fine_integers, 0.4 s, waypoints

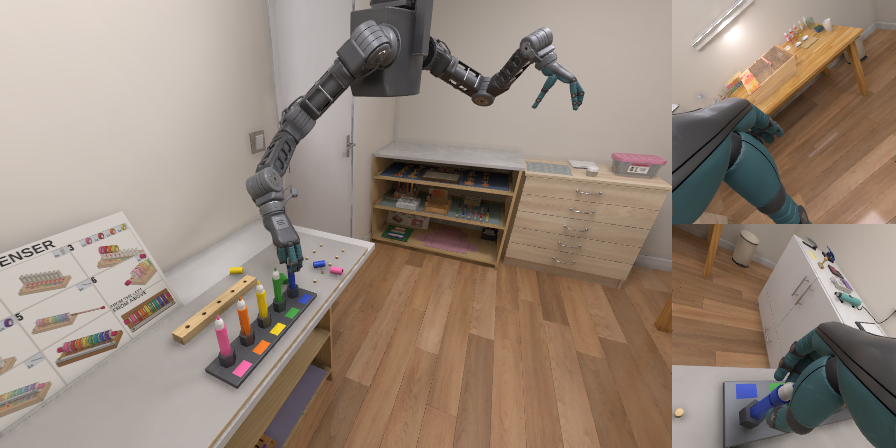R 84 -702 127, 0 0 -100, 91 -41 0, 31, tips 15 23 125, 24 70 125, 7 69 125, -10 40 66. L 543 168 477, 0 0 -100, -100 0 0, 96, tips 15 12 123, 21 -106 124, 4 -106 125, -13 -107 122. Base. Camera 587 -1180 570, -53 73 -43, 81 59 -1
8379,-70163,12659,26351,17104,22,3118,1463,2348,12474,2402,7000,12538,662,6931,12538,-1008,4041,6598,54272,16779,47691,22207,-22199,1,9600,1511,1200,12309,2107,-10568,12422,401,-10622,12529,-1250,-10689,12155,0,0,0

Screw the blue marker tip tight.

8586,-70337,12806,17539,26045,134,3127,1474,2356,12475,2399,6992,12537,663,6926,12541,-1008,4018,6523,54304,16800,47722,22222,-22202,3,9600,1511,1199,12309,2107,-10566,12423,401,-10621,12529,-1250,-10690,12154,-6,-12,-1
